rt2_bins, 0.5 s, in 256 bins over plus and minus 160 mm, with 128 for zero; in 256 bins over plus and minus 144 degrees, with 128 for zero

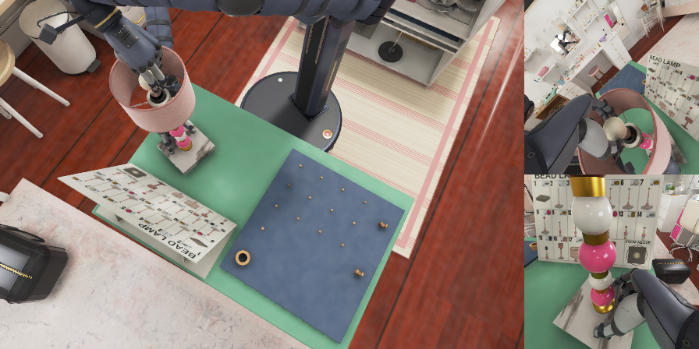R 550 41 43, -14 57 -81, 97 23 0, 57, tips 16 -2 125, 15 97 126, 6 43 75, -10 41 66, -22 39 59. L 548 56 418, -3 4 -100, 27 -96 -4, 37, tips 15 -20 124, 24 -72 126, 6 -72 125, -10 -42 56, -22 -42 51. Base. Camera 602 554 1081, -18 -24 -95, -80 60 0

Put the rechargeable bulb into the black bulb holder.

0 128 128 128 128 128 128 142 129 126 127 129 129 128 128 128 128 128 128 128 128 128 128 128 128 116 128 128 128 196 128 128 128 128 128 128 128 128 128 128 128 128 128 128 128 128 128 128
